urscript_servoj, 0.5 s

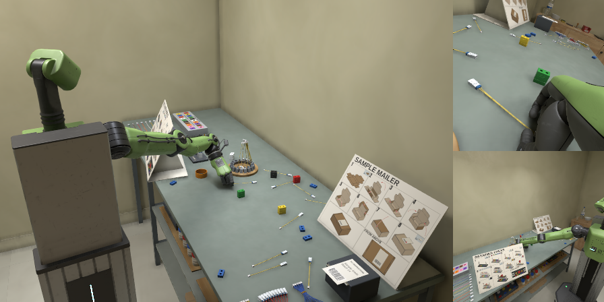R joints 44 53 14 -96 142, 262 -711 0, -7 -23 -97, -99 13 4, 10, tips 17 29 106, 17 65 108, 6 43 74, -10 40 66. Torso joints 661. Base. Camera -1204 79 913, 81 -43 -41, -47 -88 -1
servoj([0.7688, 0.9206, 0.2424, -1.6773, 2.4735])
rq_move(229)
set_thumb([0.017, 0.029, 0.106])
set_index([0.017, 0.065, 0.108])
set_middle([0.006, 0.043, 0.074])
set_ring([-0.010, 0.040, 0.066])
set_torso([0.661])
set_base([0.000, 0.000, 0.0000])

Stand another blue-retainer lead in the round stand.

servoj([0.7619, 0.9133, 0.2285, -1.6434, 2.4652])
set_thumb([0.018, 0.031, 0.107])
set_index([0.018, 0.063, 0.108])
set_base([0.000, 0.000, 0.0001])
